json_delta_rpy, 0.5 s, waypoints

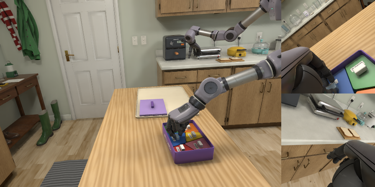R 585 -423 180, 5 -2 -100, -32 -95 0, 96, tips 15 -12 123, 26 105 124, 5 106 125, -16 106 122, -40 102 103. L 392 681 63, 7 4 -100, -83 -55 -8, 12, tips 15 -31 124, 21 -58 126, 5 -58 126, -12 -43 56, -28 -40 51. Base. Camera 209 1276 475, 46 -81 -36, -88 -47 -6

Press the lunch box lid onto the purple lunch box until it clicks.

{"right": {"position": {"x": 0.0, "y": 0.6, "z": -0.1}}, "left": {"position": {"x": 23.5, "y": -28.7, "z": 39.6}, "rotation": {"roll": 7.1, "pitch": -5.1, "yaw": -1.1}, "grip": 0.41, "thumb": {"thumb_x": 0.0, "thumb_y": 11.2, "thumb_z": 0.1}, "index": {"index_x": 1.6, "index_y": -15.1, "index_z": -0.9}, "middle": {"middle_x": 0.0, "middle_y": -15.1, "middle_z": -0.9}, "ring": {"ring_x": 0.2, "ring_y": 2.2, "ring_z": 8.9}, "little": {"little_x": 0.6, "little_y": 2.3, "little_z": 8.5}}, "base": {"forward": 0.0, "left": -0.1, "turn_left": 0.0}}
